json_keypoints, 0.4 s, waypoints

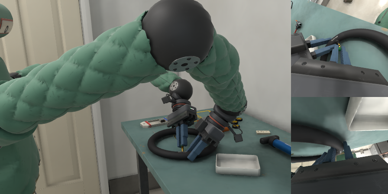R 656 -202 18, -63 14 -77, -22 -98 0, 24. L 650 -149 36, -28 -65 -71, -39 75 -54, 9. Camera 297 -999 426, 26 94 -24, 96 -28 -6
{"right": {"points": [731.4, -219.0, 109.6, 660.9, -180.6, 17.8, 651.2, -223.9, 17.9]}, "left": {"points": [683.5, -71.6, 121.4, 644.2, -138.4, 28.6, 655.4, -160.4, 44.3]}}

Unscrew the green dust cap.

{"right": {"points": [730.9, -219.5, 109.7, 658.0, -192.8, 17.6, 653.7, -212.4, 17.6]}, "left": {"points": [682.7, -69.6, 123.0, 640.4, -144.3, 38.5, 659.3, -151.9, 38.2]}}
